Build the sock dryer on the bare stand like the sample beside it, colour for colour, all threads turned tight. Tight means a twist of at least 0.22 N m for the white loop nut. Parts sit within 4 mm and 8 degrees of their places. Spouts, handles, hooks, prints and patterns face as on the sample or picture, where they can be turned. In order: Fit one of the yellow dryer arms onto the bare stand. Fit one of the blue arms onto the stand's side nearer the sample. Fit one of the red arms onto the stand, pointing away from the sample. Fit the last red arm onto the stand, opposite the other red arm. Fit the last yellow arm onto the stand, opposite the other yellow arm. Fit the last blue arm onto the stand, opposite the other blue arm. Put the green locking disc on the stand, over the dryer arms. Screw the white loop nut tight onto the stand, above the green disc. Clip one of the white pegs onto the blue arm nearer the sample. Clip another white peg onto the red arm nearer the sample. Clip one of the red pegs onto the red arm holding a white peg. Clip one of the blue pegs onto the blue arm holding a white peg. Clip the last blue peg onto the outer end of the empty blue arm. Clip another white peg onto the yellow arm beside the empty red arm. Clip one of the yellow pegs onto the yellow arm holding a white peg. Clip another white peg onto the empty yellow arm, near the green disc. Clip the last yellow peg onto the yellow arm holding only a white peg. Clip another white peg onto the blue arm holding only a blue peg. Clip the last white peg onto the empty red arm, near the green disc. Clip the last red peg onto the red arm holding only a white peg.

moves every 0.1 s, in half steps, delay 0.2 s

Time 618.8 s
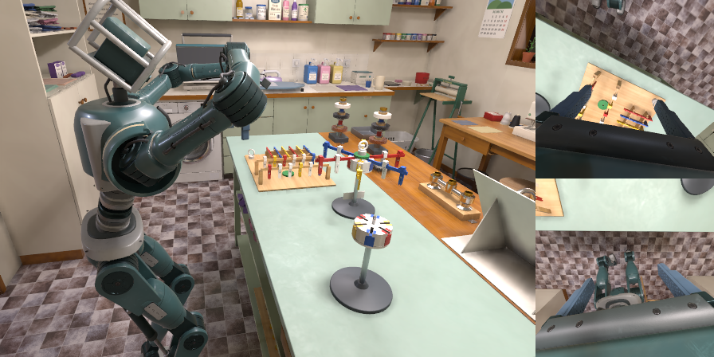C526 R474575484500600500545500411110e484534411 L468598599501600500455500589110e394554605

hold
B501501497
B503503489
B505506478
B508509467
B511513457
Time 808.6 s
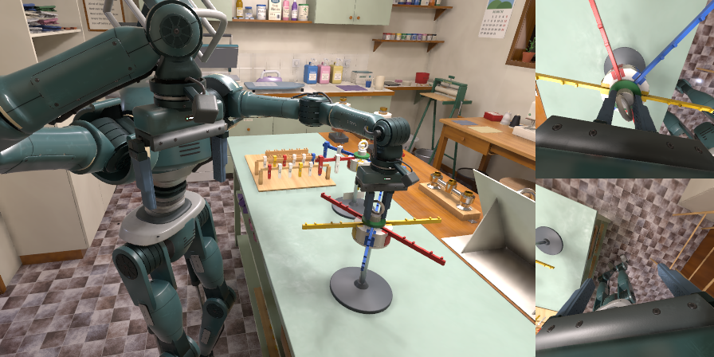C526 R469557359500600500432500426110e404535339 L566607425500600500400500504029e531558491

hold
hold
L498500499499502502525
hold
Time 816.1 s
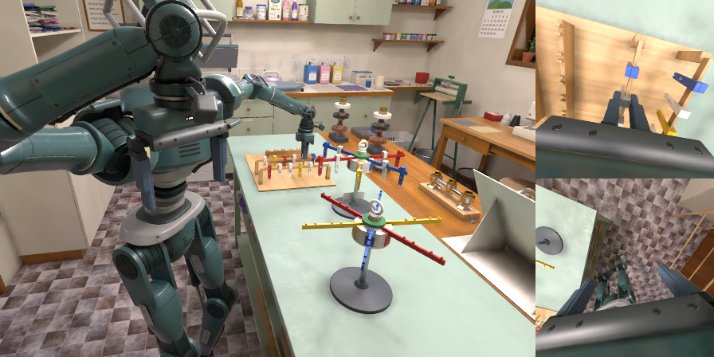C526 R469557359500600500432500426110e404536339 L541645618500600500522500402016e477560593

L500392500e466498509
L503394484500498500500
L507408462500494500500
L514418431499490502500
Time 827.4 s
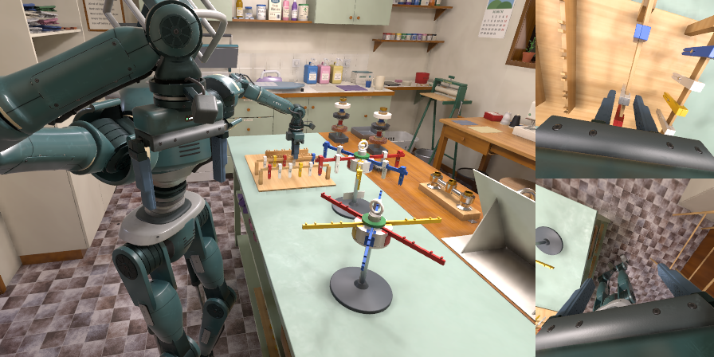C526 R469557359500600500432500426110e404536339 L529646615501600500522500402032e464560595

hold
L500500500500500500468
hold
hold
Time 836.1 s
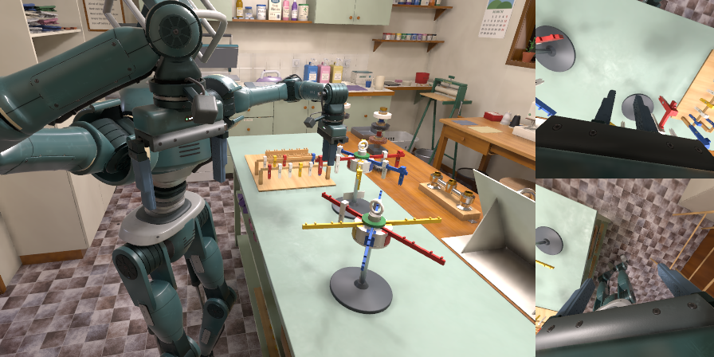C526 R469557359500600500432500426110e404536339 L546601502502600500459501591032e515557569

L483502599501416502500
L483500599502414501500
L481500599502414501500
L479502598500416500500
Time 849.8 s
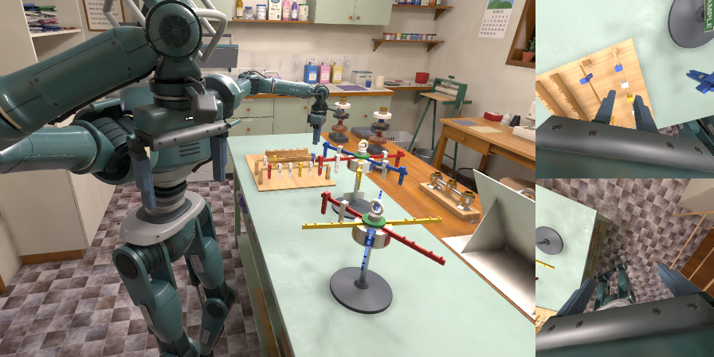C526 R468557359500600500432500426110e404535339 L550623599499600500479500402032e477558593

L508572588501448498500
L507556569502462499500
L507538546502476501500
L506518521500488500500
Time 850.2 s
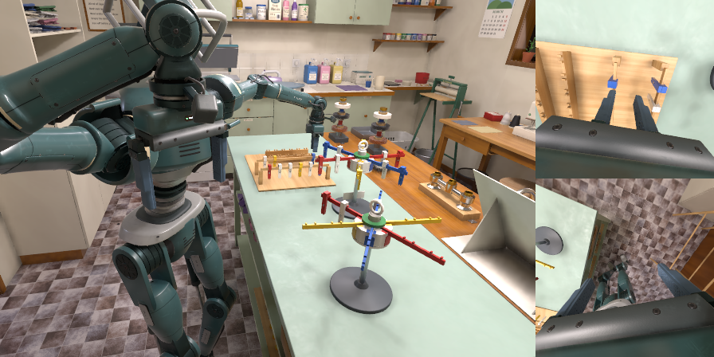C526 R469557359500600500432500426110e404535339 L552638618500600500517500402032e486561590

hold
L500500500
hold
hold
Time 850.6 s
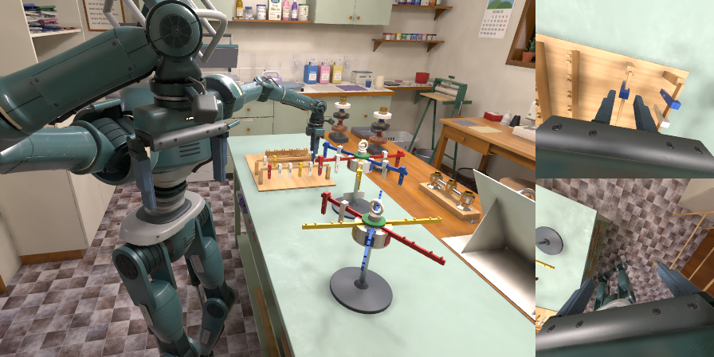C526 R468557359500600500432500426110e404535339 L552640620500600500523500403032e489562589

hold
hold
L501500498
hold
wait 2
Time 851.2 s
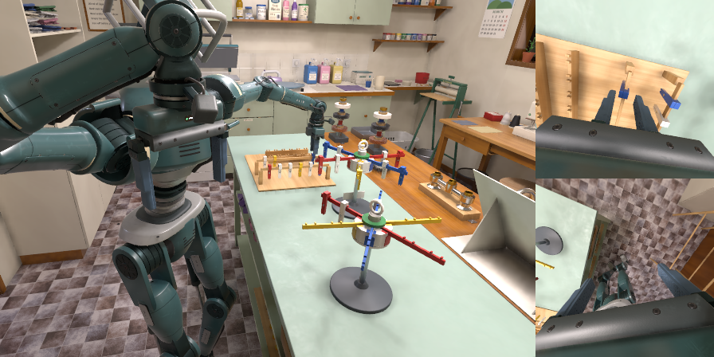C526 R469557359500600500432500426110e404535339 L552640620500600500522500403032e489562589

L499516502
L499532504
L501534504502502501500
L501524502
L500512500
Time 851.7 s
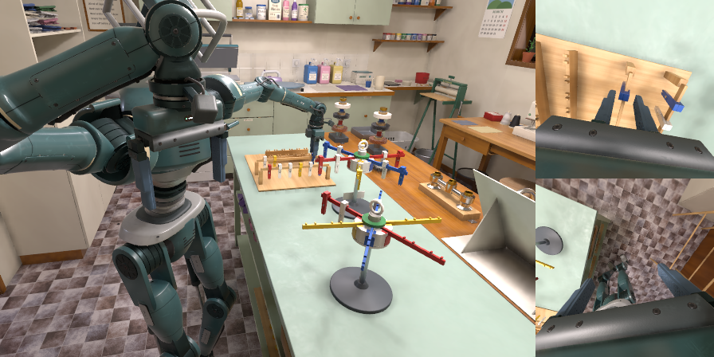C526 R469557359500600500432500426110e404535339 L552644621500600500522500403032e491563587

hold
hold
L500500500500500500468
hold
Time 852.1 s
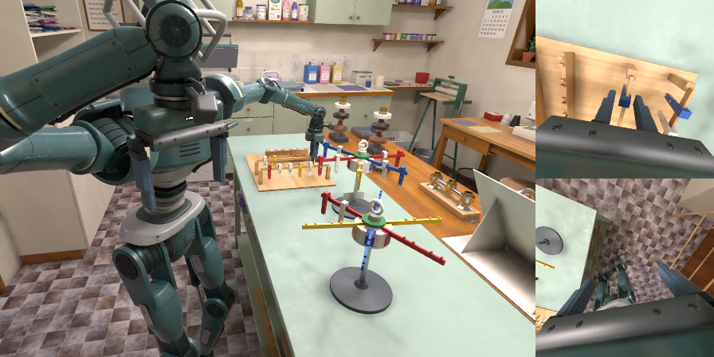C526 R468557359500600500432500426110e404535339 L552646621500600501522501402032e492563587

hold
hold
hold
hold
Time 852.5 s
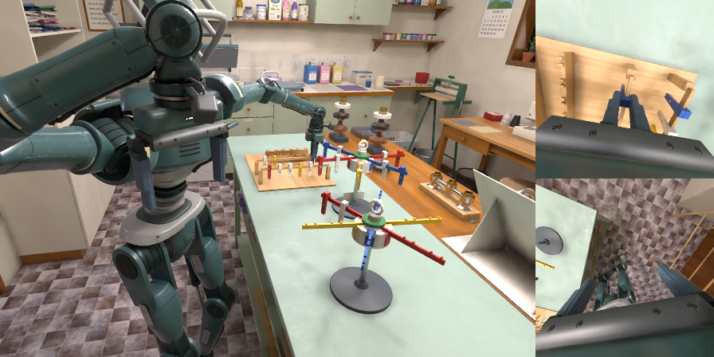C526 R469557359500600500432500426110e404535339 L552646621500600501522501402016e492563587

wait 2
L499480502
L499454504
L498420506
L499398502
L501396488498498499500
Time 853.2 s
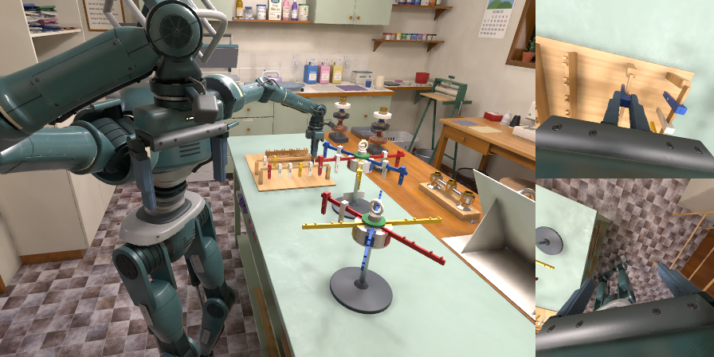C526 R469557359500600500432500426110e404535339 L552640621500600501522501402016e488561589

L503408470500496500500
L509416440500492500500
L515420415499488502500
L517422399499486502500e499504502
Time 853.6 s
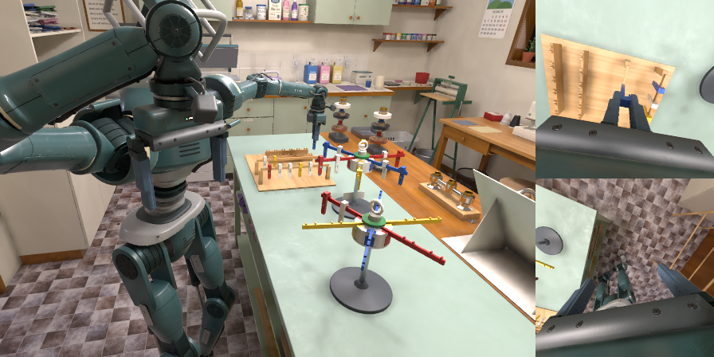C526 R469557359500600500432500426110e404535339 L553619618501600501524501403016e482559591

L518422395500486500500
L518422395498484499500
L518424395498482501500
L518436397499482502500
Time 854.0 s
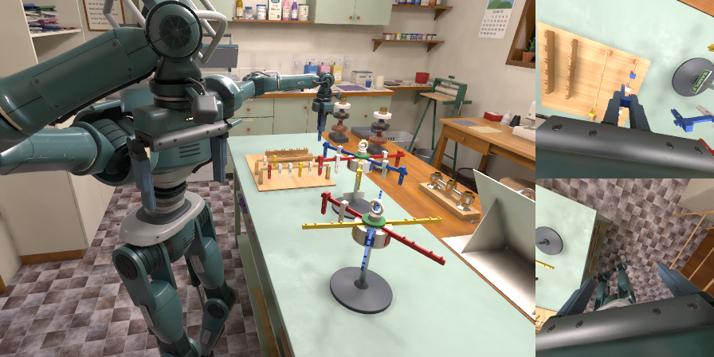C526 R469557359500600500432500426110e404536339 L556602596501600501534501406016e483559591

L518448395499482502500
L521468387500480500500
L522488377498476499500e549494475
L521500371498474499500e553492470
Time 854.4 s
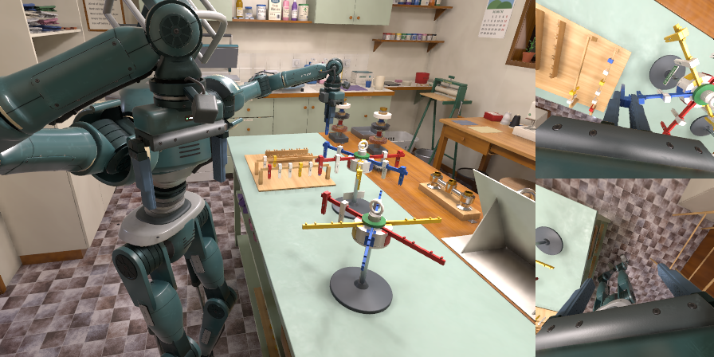C526 R469557359500600500432500426110e404536339 L560589574500600501546501411016e492559587

L521500371500474500500e559492463
L523500371500474500500e565492455
L523500371498474499500
L521500371498474499500
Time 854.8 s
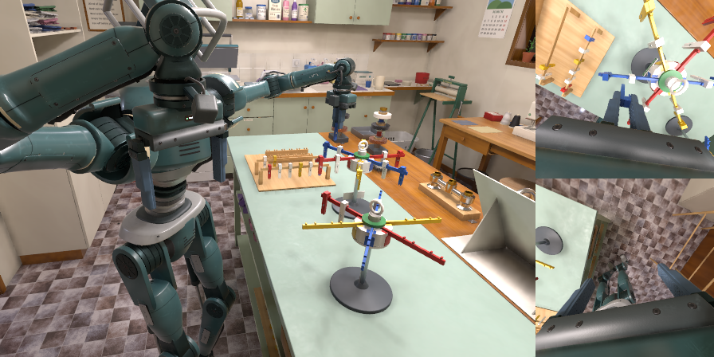C526 R468557359500600500432500426110e404535338 L564589548501600501561501421016e504557580

L521502371500474500500
L524502369500474500500
L524500369498474499500
L523500371498474499500
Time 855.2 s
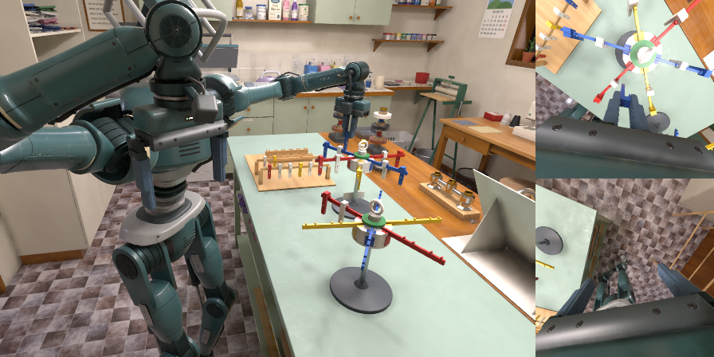C526 R468557359500600500432500426110e404535339 L569589520500600501575500434016e519557566

L523500373500476500500e552486407
L521506371500478500500
L521508371499480498500
L522516377499482498500
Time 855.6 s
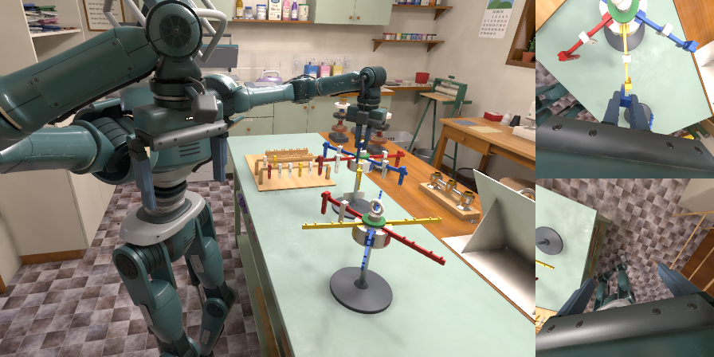C526 R469557359500600500432500426110e404536339 L574589493500600501586500448016e530554545

L521520387498484499500
L514518417500488500500
L509514446
L505508474498498499500
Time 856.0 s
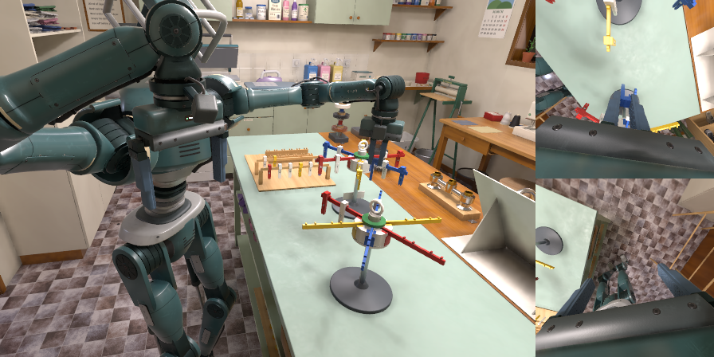C526 R469557359500600500432500426110e404535339 L578593468500600500591500460016e535554525

L502504492
hold
hold
hold
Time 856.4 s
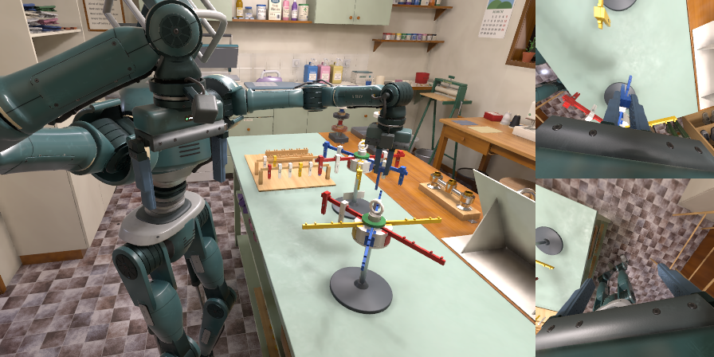C526 R469557359500600500432500426110e404536339 L579594463500600500592500461016e535555522

hold
hold
L499500502
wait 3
L504518499
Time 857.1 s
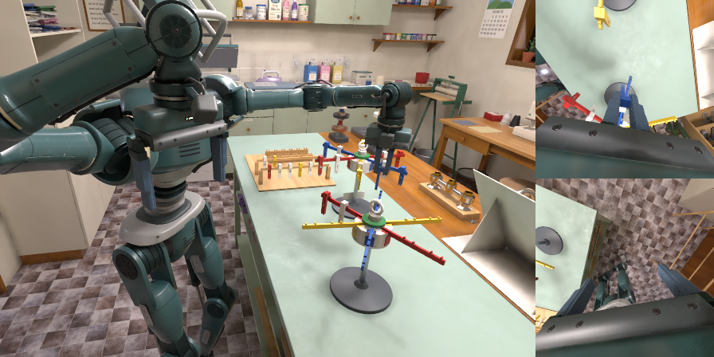C526 R469557359500600500432500426110e404536339 L579594463500600500592500461016e535555522

L507538498502498501500
L507552496
L507552496
L507544498
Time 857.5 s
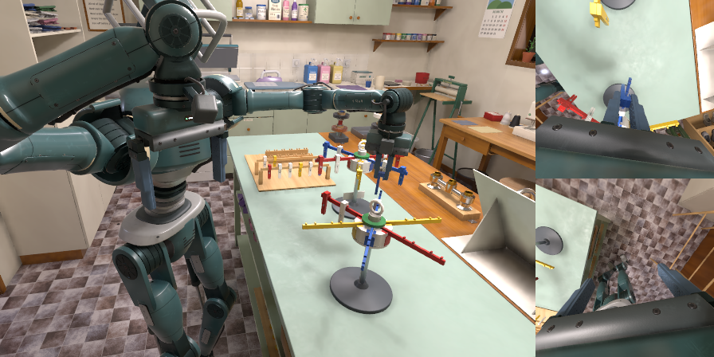C526 R469557359500600500432500426110e404536339 L580601463500600500593501462016e536558521

L505534497
L502528499
L502522501
L500518500
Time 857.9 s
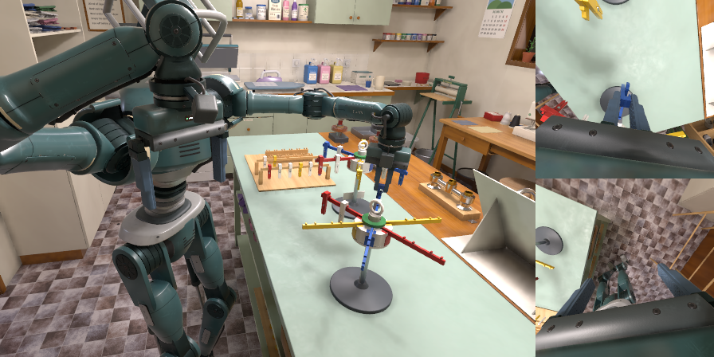C526 R468557359500600500432500426110e404536339 L581609462500600501592500462016e536561520

L500516500
L500518500
L500520500500500500500
L500518500
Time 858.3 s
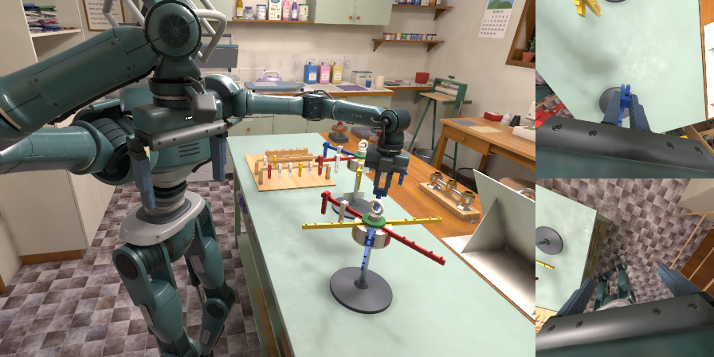C526 R468557359500600500432500426110e404535339 L581611462500600500593500462016e536563521

hold
hold
L502506501499500502511
L502500501
L502498501500500500500
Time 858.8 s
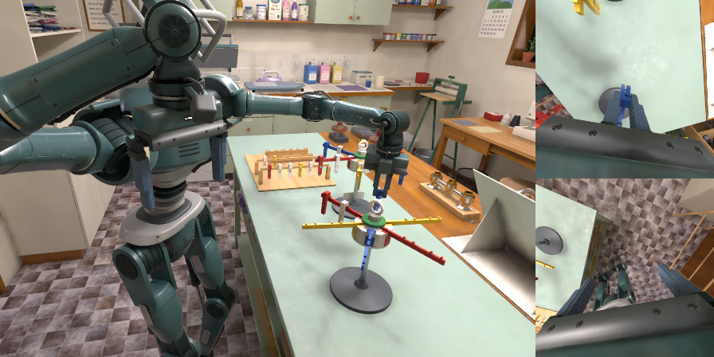C526 R468557359500600500432500426110e404536339 L581612462500600500593500462019e536563521

hold
hold
hold
hold
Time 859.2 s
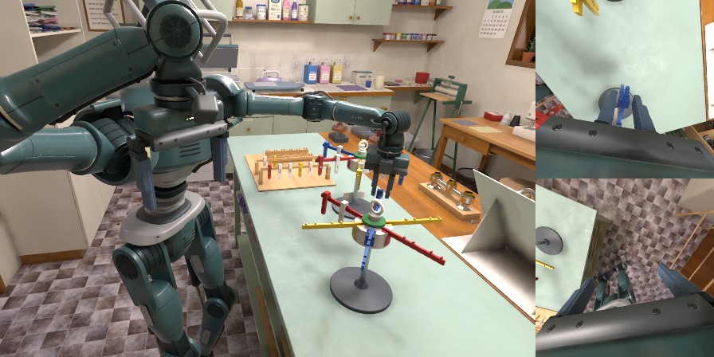C526 R468557359500600500432500426110e404536339 L581612462500600500593500462027e536563521

hold
hold
L500480500
L499460502
L499446512500502500500
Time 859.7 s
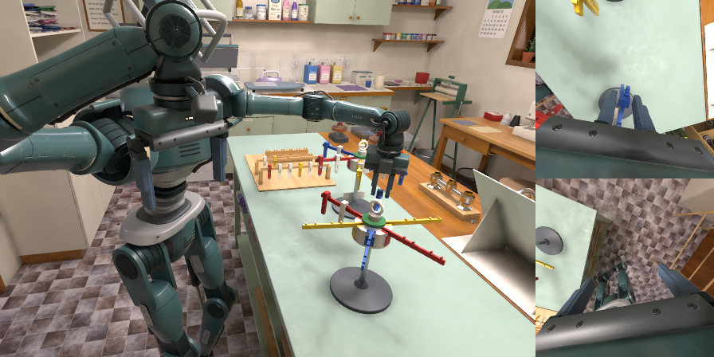C526 R469557359500600500432500426110e404536339 L581610462500600500593500462027e536562521

L495446530500504500505
L490456564500510500500
L483472595500514500500
L481478615500520500500
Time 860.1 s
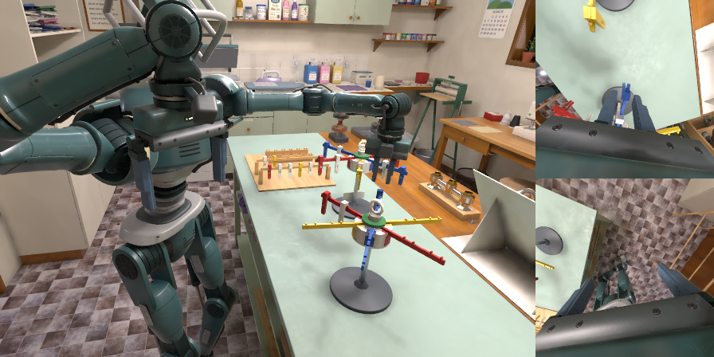C526 R468557359500600500432500426110e404536339 L580600469500600500591500459027e535558527

L478478623500524500500
L478480625501526502500
L477480627501526502500
L477480629500528500500
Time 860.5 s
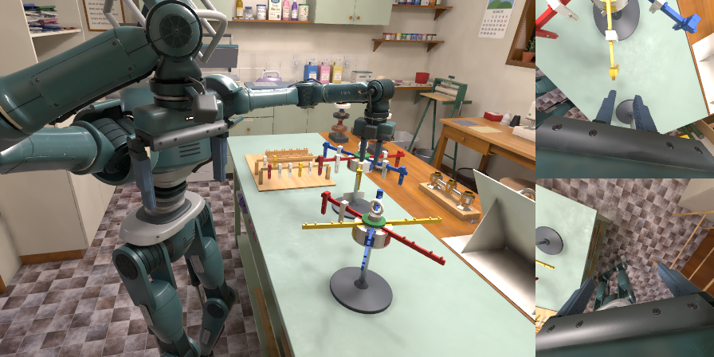C526 R469557359500600500432500426110e404536339 L575595494501600500583499444032e529557550

L477480627500528500500
L478480625501528502500
L478482625502530501500
L477488627502532501500
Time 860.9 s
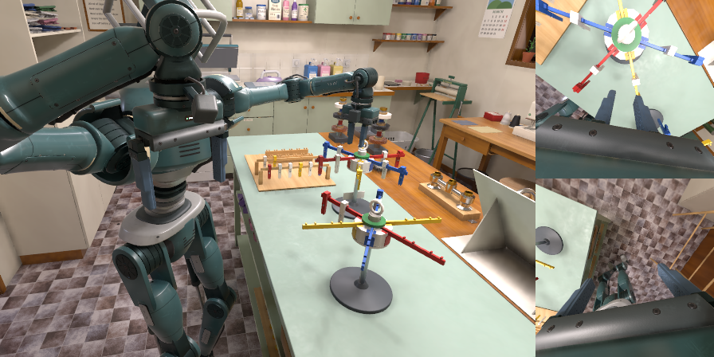C526 R468557359500600500432500426110e404536339 L571591521501600500570500429032e517557568

L479498629502532501500
L479512627500530500500
L478526625500528500500
L478534623502528501500
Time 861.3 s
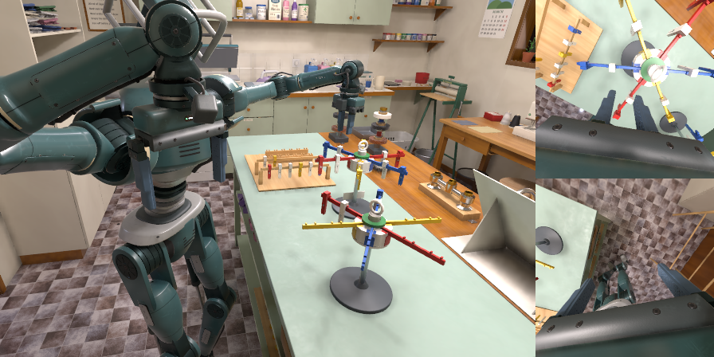C526 R468557359500600500432500426110e404536339 L566590548501600501553500415032e503558581

L479538621502526501500
L480542619500524500500
L481544615500522500500
L485554594500518500500
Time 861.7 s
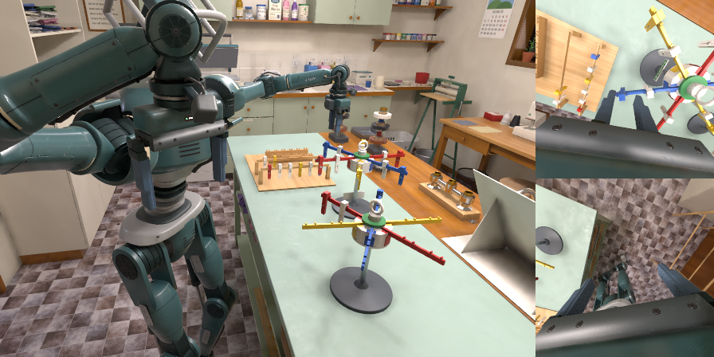C526 R469557359500600500432500426110e404536339 L562598574501600501536500407032e490559588

L488570569502514501500
L491592554502510501500
L492612548500508500500
L495618538
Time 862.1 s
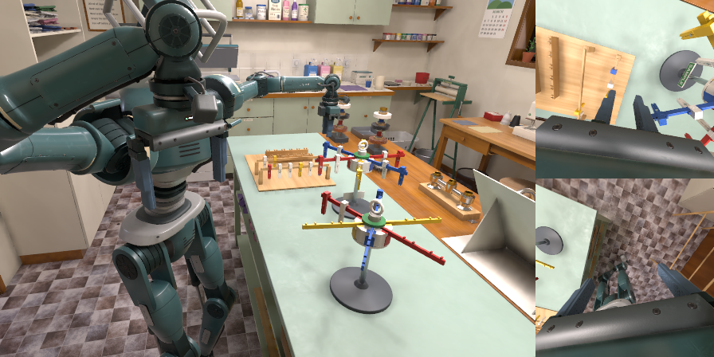C526 R468557359500600500432500426110e404536339 L559613590500600501525501403032e485559590

L496612528500504500500
L498588514
L499558504
L500528500501500498500
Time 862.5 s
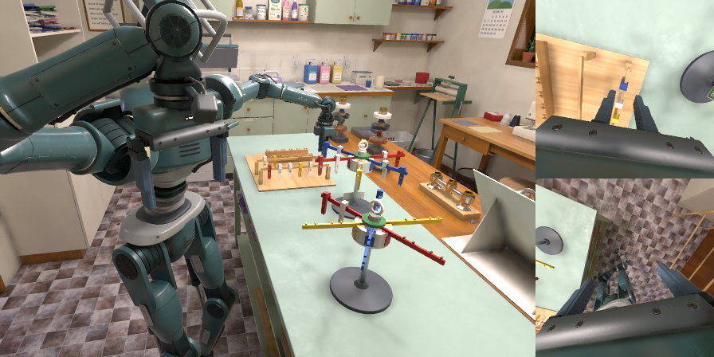C526 R469557359500600500432500426110e404536339 L558635596500600501522501402032e487560589

hold
hold
hold
L502518501
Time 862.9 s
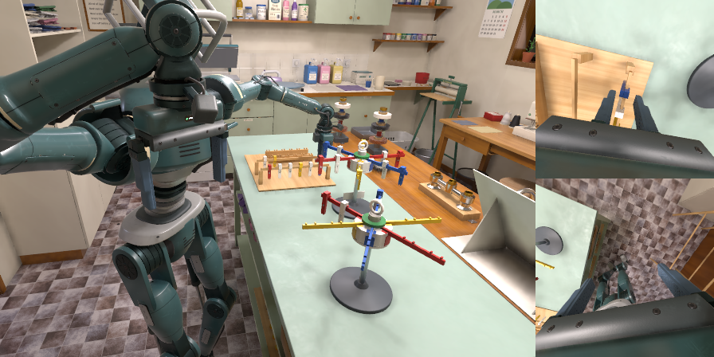C526 R468557359500600500432500426110e404536339 L558639597500600501522501402032e488560589

L502536501
L500538500
L500526500
L500514500
